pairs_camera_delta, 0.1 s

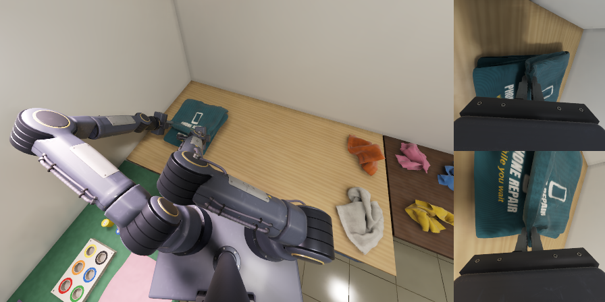R -124 -81 839, 3 -20 98, 4 -98 -20, 7. L -323 -156 881, 25 -15 96, 29 -93 -22, 7. Base. Head 3 60. Camera 1545, 0 -49 -87

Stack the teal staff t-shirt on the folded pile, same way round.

R: position x=+0 y=+0 z=+0 rotation rx=-0.1 ry=-0.1 rz=+0.0 grip=-3 | L: position x=+0 y=+0 z=+0 rotation rx=-0.1 ry=-0.1 rz=+0.0 grip=-3 | base forward=+0 left=+0 turn_left=+0.0 | head pan=+0.2 tilt=+0.0
